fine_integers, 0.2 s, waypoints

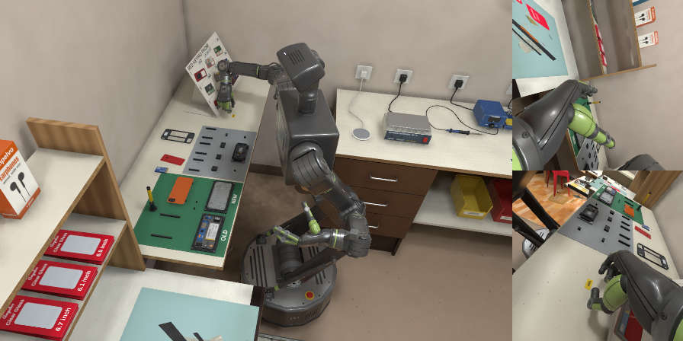R 261 -562 30, -22 8 -97, 32 95 0, 18, tips 17 24 106, 17 70 108, 6 44 74, -10 40 66, -21 39 59. L 118 345 267, 57 -77 28, -81 -49 32, 96, tips 15 12 123, 21 -106 124, 4 -106 125, -13 -107 122, -28 -104 102. Base. Camera 314 1072 1193, -8 -71 -70, -100 10 2
26052,-56167,3005,-4703,-28677,-570,1822,1695,2364,10619,1688,6987,10767,630,4385,7439,-1009,4014,6578,-2115,3922,5912,11772,34525,26693,14065,-4352,15704,9600,1504,1202,12307,2111,-10568,12423,399,-10621,12529,-1255,-10689,12155,-2815,-10438,10222,0,0,0

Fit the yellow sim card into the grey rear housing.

26069,-56166,2019,-4700,-28641,-506,1830,1657,2337,10618,1675,6990,10761,627,4393,7439,-1022,4074,6494,-2117,3941,5878,11728,34538,26701,14063,-4345,15702,9600,1502,1195,12310,2112,-10562,12425,399,-10616,12531,-1257,-10692,12153,-2816,-10435,10223,-2,1,0
